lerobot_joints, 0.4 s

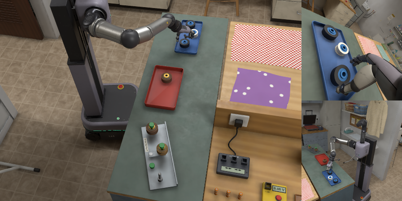R joints 111 46 61 106 -109 -46 52, 548 -86 957, 0 0 -100, 95 31 0, 69, tips 13 -2 104, 20 80 105, 5 80 105, -8 34 55. Torso joints 777. Base. Camera 473 -1582 2381, -6 60 -80, 100 1 -7
{"j1.pos": 110.7, "j2.pos": 45.6, "j3.pos": 61.2, "j4.pos": 105.7, "j5.pos": -109.1, "j6.pos": -46.2, "j7.pos": 52.5, "grip.pos": 86, "thumb_x.pos": 12.6, "thumb_y.pos": -1.7, "thumb_z.pos": 104.4, "index_x.pos": 20.2, "index_y.pos": 80.0, "index_z.pos": 105.5, "middle_x.pos": 5.5, "middle_y.pos": 80.3, "middle_z.pos": 105.4, "ring_x.pos": -8.2, "ring_y.pos": 34.1, "ring_z.pos": 55.2, "t1.pos": 777.4, "forward.pos": 0.0, "left.pos": 0.0, "turn_left.pos": 0.0}

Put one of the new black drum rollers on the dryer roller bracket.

{"j1.pos": 108.2, "j2.pos": 45.1, "j3.pos": 59.6, "j4.pos": 105.1, "j5.pos": -112.4, "j6.pos": -43.1, "j7.pos": 53.4, "grip.pos": 86, "thumb_x.pos": 12.7, "thumb_y.pos": -2.0, "thumb_z.pos": 104.5, "index_x.pos": 20.2, "index_y.pos": 80.2, "index_z.pos": 105.4, "middle_x.pos": 5.5, "middle_y.pos": 80.5, "middle_z.pos": 105.4, "ring_x.pos": -8.2, "ring_y.pos": 34.1, "ring_z.pos": 54.5, "t1.pos": 777.5, "forward.pos": 0.0, "left.pos": -0.1, "turn_left.pos": 0.0}
